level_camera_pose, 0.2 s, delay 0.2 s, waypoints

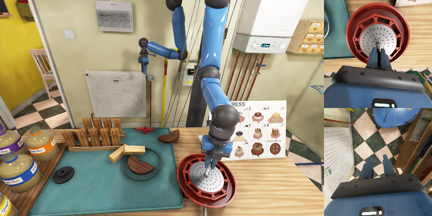R -130 417 1227, 0 100 1, 41 0 -91, 30. L 205 480 379, 0 100 1, 99 0 -17, 11. Base. Camera 617, 2 53 85, 100 -5 0
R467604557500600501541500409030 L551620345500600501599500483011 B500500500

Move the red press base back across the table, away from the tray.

R468604558500600500541500409030 L556617344500600500599500483000 B499500500
